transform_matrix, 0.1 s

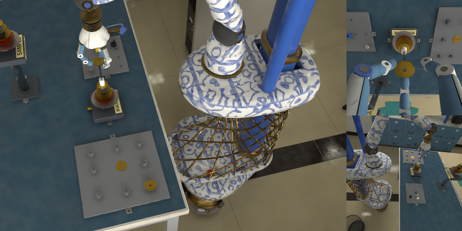R 510 16 1057, 1 0 -100, 48 87 1, 34, tips 0 -24 147, 23 13 146, -21 13 146. Base. Camera 525 939 2028, -17 -55 -82, -97 25 3
matrix: -0.875 0.484 0.007 0.510 0.484 0.875 0.004 0.016 -0.004 0.007 -1.000 1.057; gripper: 0.034; thumb: 0.000 -0.024 0.147; index: 0.023 0.013 0.146; middle: -0.021 0.013 0.146
base: 0.000 0.000 0.000

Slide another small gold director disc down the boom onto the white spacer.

matrix: -0.875 0.485 0.008 0.510 0.485 0.875 0.004 0.015 -0.005 0.008 -1.000 1.050; gripper: 0.019; thumb: 0.000 -0.022 0.146; index: 0.018 0.010 0.144; middle: -0.017 0.010 0.145
